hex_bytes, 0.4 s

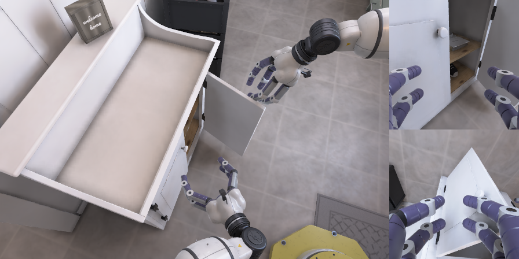R 261 868 626, -45 89 3, -4 2 -100, 39, tips 29 -33 234, 29 33 234, -29 32 234, -29 -33 234. L 32 1010 292, -42 39 82, 89 0 45, 148, tips 29 87 234, 29 -87 234, -29 -86 235, -29 87 235. Camera 1432, -1 89 45, 100 1 0

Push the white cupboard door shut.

5D9B5C92687E7A98F7CD58008008008008008008008008008008008008007FD7F4800800800445800800800800800800800800800800800800
